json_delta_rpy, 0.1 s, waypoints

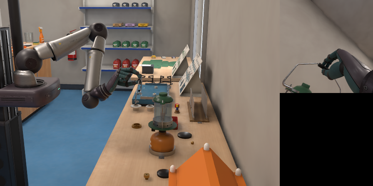R 553 -27 339, 100 -4 -5, 4 -4 100, 9, tips 15 32 125, 23 56 126, 6 56 125, -10 43 56, -22 42 50. Base. Camera 679 -1325 632, -9 96 -27, 100 9 0

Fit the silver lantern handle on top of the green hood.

{"arm": {"position": {"x": 41.4, "y": 6.3, "z": 19.8}, "rotation": {"roll": -2.2, "pitch": -2.3, "yaw": 2.2}, "grip": 0.00, "thumb": {"thumb_x": 1.4, "thumb_y": 14.6, "thumb_z": -4.4}, "index": {"index_x": -0.3, "index_y": -5.5, "index_z": -2.3}, "middle": {"middle_x": -0.4, "middle_y": -6.6, "middle_z": -2.9}, "ring": {"ring_x": -0.3, "ring_y": -0.6, "ring_z": 0.2}, "little": {"little_x": 0.6, "little_y": -0.4, "little_z": 0.3}}, "base": {"forward": 0.1, "left": -0.1, "turn_left": 0.0}}
